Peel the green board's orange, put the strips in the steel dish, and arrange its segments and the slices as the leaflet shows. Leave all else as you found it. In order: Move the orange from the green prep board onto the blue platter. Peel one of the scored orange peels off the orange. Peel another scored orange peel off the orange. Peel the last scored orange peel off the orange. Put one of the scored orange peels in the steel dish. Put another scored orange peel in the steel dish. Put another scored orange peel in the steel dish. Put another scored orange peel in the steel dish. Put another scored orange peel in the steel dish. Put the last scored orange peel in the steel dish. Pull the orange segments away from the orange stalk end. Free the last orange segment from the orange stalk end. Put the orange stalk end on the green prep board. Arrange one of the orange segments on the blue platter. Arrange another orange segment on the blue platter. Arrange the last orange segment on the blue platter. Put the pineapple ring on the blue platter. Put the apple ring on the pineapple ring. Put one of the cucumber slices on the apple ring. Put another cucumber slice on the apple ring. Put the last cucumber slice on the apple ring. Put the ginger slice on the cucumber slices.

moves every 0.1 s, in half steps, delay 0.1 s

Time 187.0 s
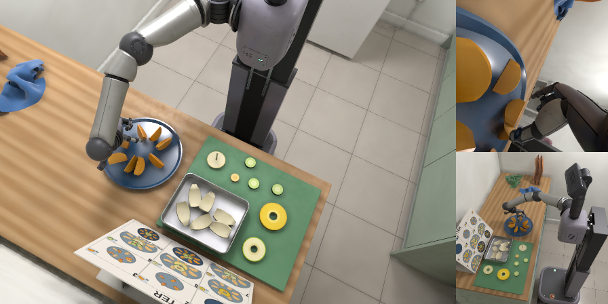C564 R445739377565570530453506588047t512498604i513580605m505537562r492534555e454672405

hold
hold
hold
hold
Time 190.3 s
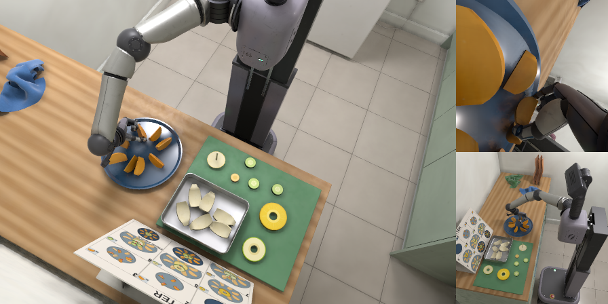C564 R448747379572566522457517589038t512506604i513575605m505537562r492534555e452672408

R502470499t501507500i501492500r500500497
R502456499499492503500t501508500m500500497
R502450499494480506500r500500498
R504458501489462512500i500492500m500500497r500500498
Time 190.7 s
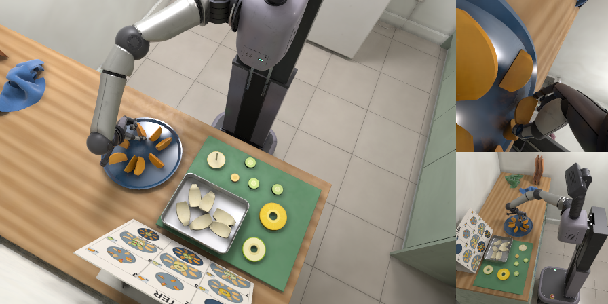C564 R448744379571566523456517588036t513506604i513574605m505537559r492534552e451670408

R504470501482442521500e494426508
R506482500477424527500m500500497r500500498e496424514
R507488502473414528500
R507492502471410527500
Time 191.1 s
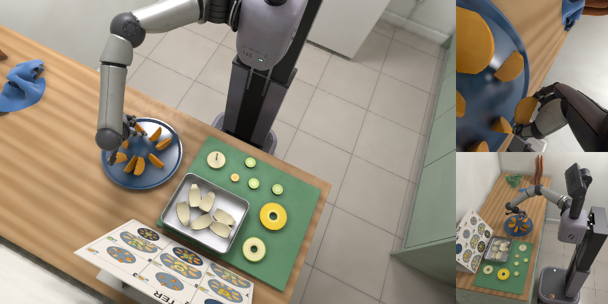C564 R448739380558574534434518573036t513506604i513574605m505537556r492534550e450660410

R506494504468410523500m500501499r499501499
R506494504465410520500e486448547
R506496506461410515500
R506496506460410511500
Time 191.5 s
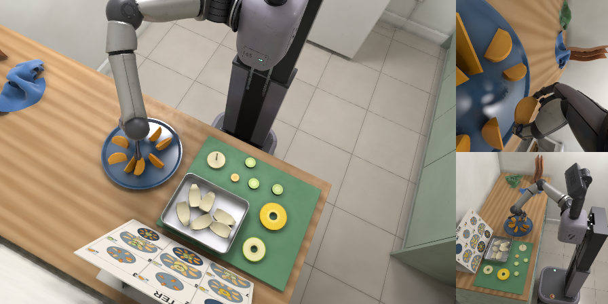C564 R447739380528586541406516531037t513506604i513574605m505537554r491535549e449650415

R506496506460408505500e471474590
R504496507460408501500
R504496507460408494500
R503496508461410490500
